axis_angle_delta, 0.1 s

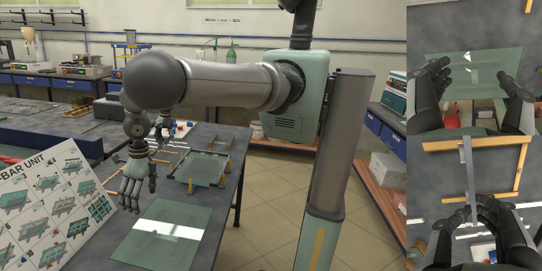R 691 -159 929, 6 1 -100, 98 17 7, 5, tips 0 -13 145, 23 10 147, 0 10 146, -23 10 147. L 409 375 989, -1 0 -100, 2 -100 0, 89, tips 0 54 145, 23 -53 147, 0 -53 147, -23 -53 147. Base. Camera -39 895 1456, 40 -84 -36, -90 -44 3

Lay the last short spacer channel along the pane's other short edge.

right position: 0.0 0.0 0.8; rotation: -0.03 0.99 -0.16 0.1; gripper: 0.0; thumb: 0.0 1.8 -0.8; index: 0.0 -0.9 -0.4; middle: 0.0 -0.8 -0.3; ring: 0.0 -0.9 -0.4
left position: 0.0 0.0 0.0; gripper: 9.0; thumb: 0.0 0.0 0.0; index: 0.0 0.0 0.0; middle: 0.0 0.0 0.0; ring: 0.0 0.0 0.0
base: 0.0 0.0 0.0
